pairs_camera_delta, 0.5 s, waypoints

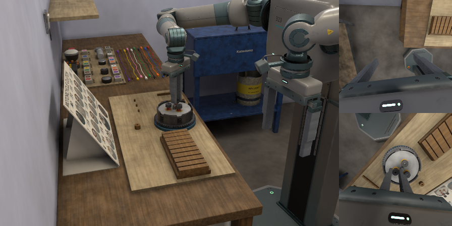R 28 -58 1502, 1 89 46, -62 37 -69, 23. L 284 58 895, 2 89 46, -41 -42 81, 128. Base. Camera 1552, -2 -89 -46

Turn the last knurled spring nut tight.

R: position x=+1 y=+0 z=+1 rotation rx=+1.2 ry=+64.2 rz=+33.5 grip=-23 | L: position x=+1 y=+0 z=+0 rotation rx=-0.1 ry=+0.0 rz=+0.1 | base forward=+0 left=+1 turn_left=+0.0
